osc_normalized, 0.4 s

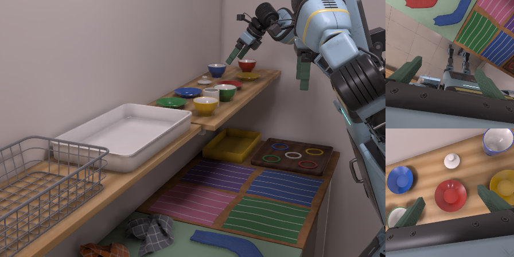R 511 -402 483, 54 -19 -82, -34 -94 -1, 110. L 313 189 542, 0 0 -100, 0 -100 0, 110. Base. Camera 451 1475 842, 11 -94 -33, -99 -12 0

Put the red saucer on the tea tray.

[-0.007, 0.024, -0.165, -0.001, 0.000, -0.014, -1.00, 0.000, 0.000, 0.000, 0.000, 0.000, 0.000, -1.00, 0.000, 0.000, 0.000]
